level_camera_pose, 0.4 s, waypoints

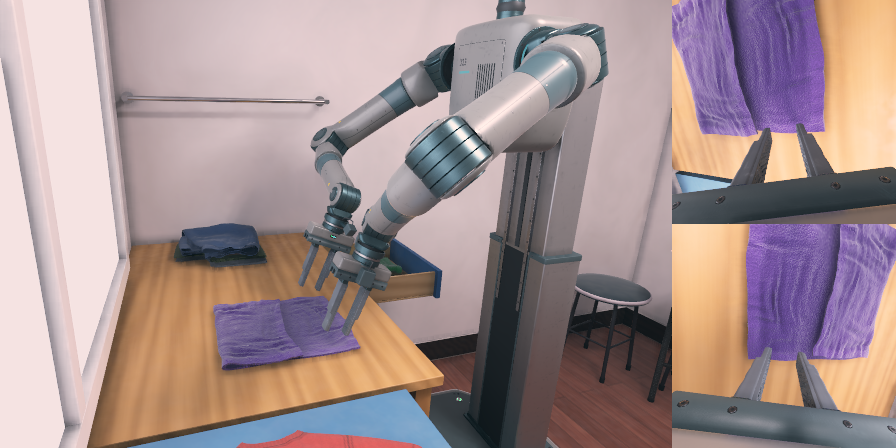R -58 513 1152, -35 93 -11, -89 -37 -28, 40. L 15 514 916, -35 93 -11, 89 37 28, 40. Base. Camera 1335, 1 28 96, 100 -3 0
R485628538465593489411463472040 L504628479465593489589537528040 B500500500

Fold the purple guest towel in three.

R495633542491600498405491470040 L513633483491600498595509530040
